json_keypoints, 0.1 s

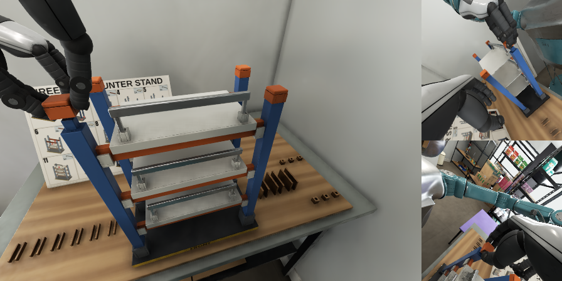R 383 76 1209, 2 3 -100, -3 100 3, 16, tips 15 31 124, 21 62 125, 4 63 125. L 521 160 1154, -1 -2 -100, 2 100 -2, 34, tips 15 -22 124, 21 -71 125, 4 -71 125. Base. Head -16 38. Camera 191 -24 1281, 76 -22 -61, -27 -96 0
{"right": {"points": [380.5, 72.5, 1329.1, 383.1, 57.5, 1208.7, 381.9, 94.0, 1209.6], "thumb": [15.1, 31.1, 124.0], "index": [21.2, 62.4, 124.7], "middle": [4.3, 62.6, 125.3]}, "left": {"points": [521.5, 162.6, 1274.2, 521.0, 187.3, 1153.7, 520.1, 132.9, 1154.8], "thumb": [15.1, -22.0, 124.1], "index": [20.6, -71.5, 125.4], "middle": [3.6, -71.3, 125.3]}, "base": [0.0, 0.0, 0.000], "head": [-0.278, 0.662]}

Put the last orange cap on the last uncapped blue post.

{"right": {"points": [379.9, 72.0, 1325.0, 382.5, 65.4, 1204.7, 381.9, 86.8, 1205.5], "thumb": [17.1, 47.5, 119.1], "index": [21.0, 52.4, 122.2], "middle": [3.9, 56.4, 123.2]}, "left": {"points": [521.4, 162.6, 1274.2, 520.9, 187.4, 1153.7, 520.1, 132.8, 1154.8], "thumb": [14.9, -22.0, 124.0], "index": [20.6, -71.5, 125.3], "middle": [3.7, -71.4, 125.3]}, "base": [-0.2, -0.1, 0.000]}
